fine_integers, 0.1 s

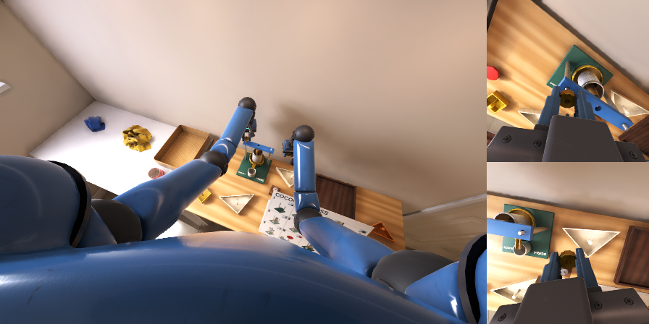R 581 -150 259, 24 2 -97, 13 -99 1, 26. L 659 81 246, 0 0 -100, 21 -98 0, 26. Base. Camera 96 10 962, 49 8 -87, 15 -99 0
58096,-14987,25903,-31043,-2080,-3786,2590,65866,8111,24635,-31214,-3380,-60,2572,0,0,0

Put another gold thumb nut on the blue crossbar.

60081,-10952,25992,-31161,-3191,-1742,1776,65893,8123,24630,-31219,-3381,-49,1833,-1,-1,-2
